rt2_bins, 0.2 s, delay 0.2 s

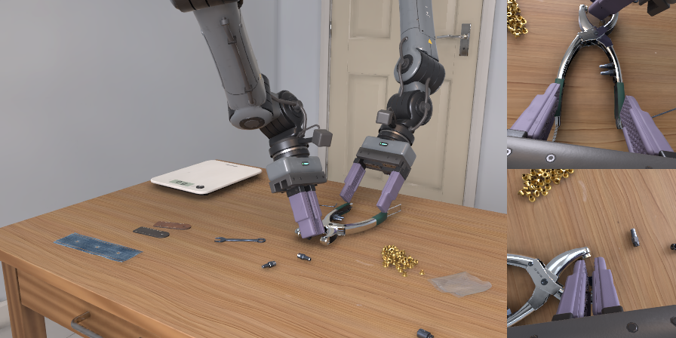R 208 -127 23, 43 -29 -86, -29 -94 17, 10. L 251 28 36, -20 -65 -73, -95 30 0, 72. Base. Camera 525 -923 366, -46 85 -27, 88 47 -1

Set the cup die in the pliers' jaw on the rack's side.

0 128 128 128 128 128 128 187 128 128 128 128 128 128 60 128 128 128
